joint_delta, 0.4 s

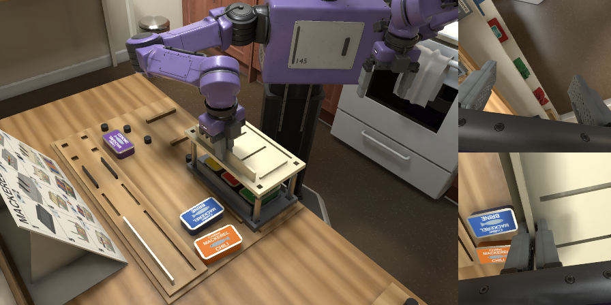R joints 77 66 116 107 -38 -132 52, 471 -300 163, -5 7 -100, -61 79 9, 10. L joints 142 40 69 123 100 100 -138, 346 96 258, 0 0 -100, 0 100 0, 94. Torso joints 750. Base. Camera 1132 -341 757, -74 6 -67, 4 100 4

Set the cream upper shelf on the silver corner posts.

R488502500501486516487490 L500501500501500500500500 B500500500
